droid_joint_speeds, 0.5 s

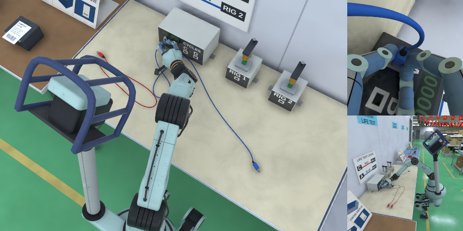R joints -20 31 92 123 44 -140, 634 390 50, 52 83 -21, 22 11 97, 7, tips 0 -18 150, 4 5 142, -7 6 145. Torso joints 49. Base. Camera -175 -239 1355, 37 26 -89, 56 -83 -2

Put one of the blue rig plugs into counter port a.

[-0.04, -0.07, 0.02, -0.04, -0.18, 0.12, 1.00, 0.000, 0.000, 0.000, 0.000, 0.000, 0.000, 0.000, 0.000, 0.000, 0.000, 0.000, 0.000, 0.000]
